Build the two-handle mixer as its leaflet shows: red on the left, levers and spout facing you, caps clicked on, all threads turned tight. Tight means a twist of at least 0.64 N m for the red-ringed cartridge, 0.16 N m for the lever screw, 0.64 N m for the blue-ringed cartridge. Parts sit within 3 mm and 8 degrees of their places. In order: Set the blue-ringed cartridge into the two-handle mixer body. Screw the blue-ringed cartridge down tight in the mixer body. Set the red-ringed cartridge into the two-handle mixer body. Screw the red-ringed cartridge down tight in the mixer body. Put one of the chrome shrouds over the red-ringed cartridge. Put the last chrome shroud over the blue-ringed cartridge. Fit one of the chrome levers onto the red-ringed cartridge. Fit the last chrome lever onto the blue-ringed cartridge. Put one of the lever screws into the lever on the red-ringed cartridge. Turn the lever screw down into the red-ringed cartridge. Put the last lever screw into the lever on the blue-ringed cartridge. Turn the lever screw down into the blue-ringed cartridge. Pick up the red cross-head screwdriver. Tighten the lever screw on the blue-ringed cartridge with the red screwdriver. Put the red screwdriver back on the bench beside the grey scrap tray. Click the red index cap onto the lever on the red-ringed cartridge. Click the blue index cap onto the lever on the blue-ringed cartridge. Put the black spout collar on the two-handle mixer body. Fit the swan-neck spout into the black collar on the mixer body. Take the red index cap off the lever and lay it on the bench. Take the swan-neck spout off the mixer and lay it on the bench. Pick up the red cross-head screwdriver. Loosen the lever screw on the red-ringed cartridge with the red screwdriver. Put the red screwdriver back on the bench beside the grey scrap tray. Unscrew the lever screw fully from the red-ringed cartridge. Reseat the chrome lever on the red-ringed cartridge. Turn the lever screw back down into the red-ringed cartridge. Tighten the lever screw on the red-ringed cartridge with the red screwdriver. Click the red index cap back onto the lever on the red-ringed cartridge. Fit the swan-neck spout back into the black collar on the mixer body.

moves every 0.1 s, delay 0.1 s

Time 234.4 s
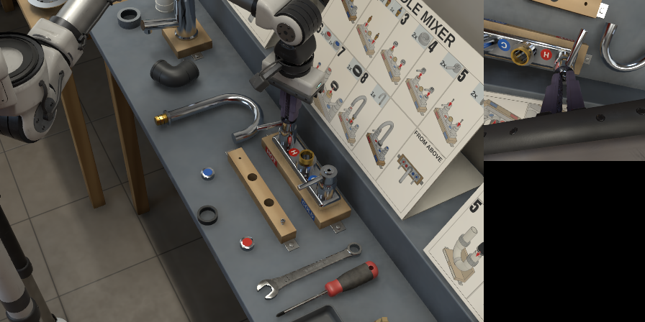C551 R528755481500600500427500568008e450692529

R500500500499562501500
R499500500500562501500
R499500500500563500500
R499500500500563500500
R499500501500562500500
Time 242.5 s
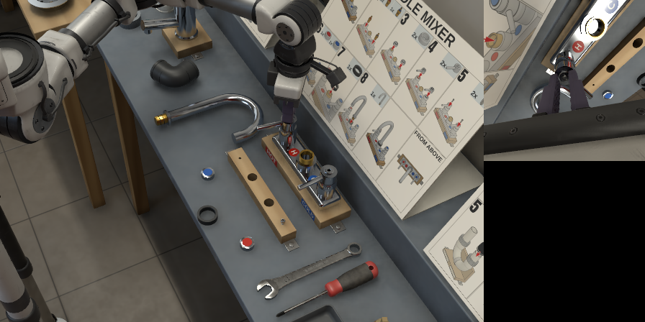C551 R527755481500600500484500401015e453710531

R500500500500438500500
R500500500500438500500
R500500500501438500500e500497500
R499500500501437500500
R500500499500437500500
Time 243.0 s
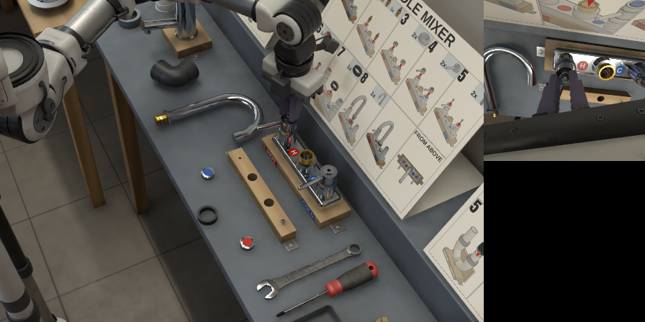C551 R527755481500600500581500441015e452707531

R500500500500438499500
R500500500500438499500
R500500499500438500500
R500500500500437500500
R501500500500437500500
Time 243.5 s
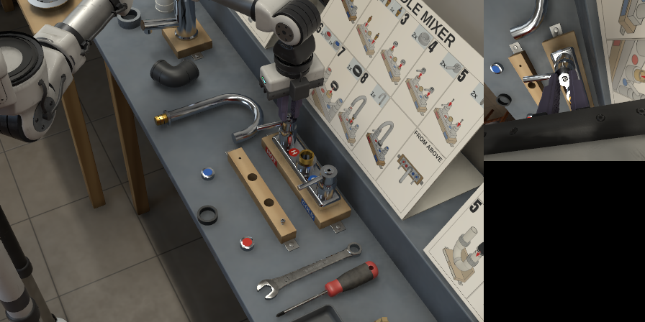C551 R527755481500600500588500547015e451703531

R500500500500438500500
R500500500501438500500e499493499
R500500500501438500500
R500500499500438499500
R500500500500438499500
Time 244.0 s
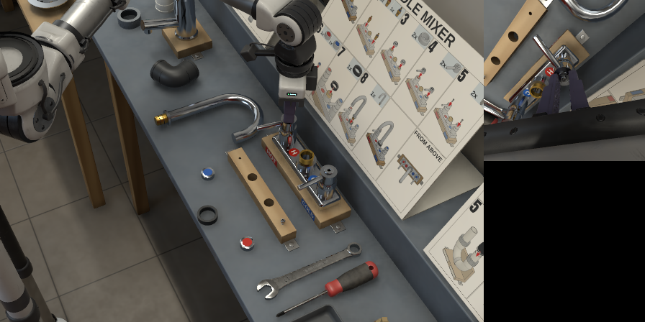C551 R527755481500600500485500599015e451697530

R500500500500437500500
R501500501500437500500
R501499500501438500500
R500500500501442500485e499489497
R500500500500462500500
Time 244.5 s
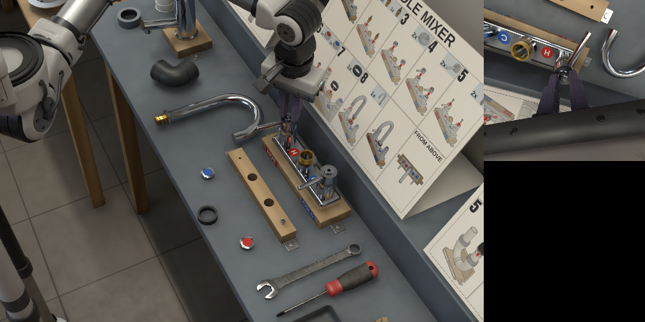C551 R528755481500600500409500540015e450691529

hold
hold
hold
hold
R501500500500525500500
R500500500500550500500
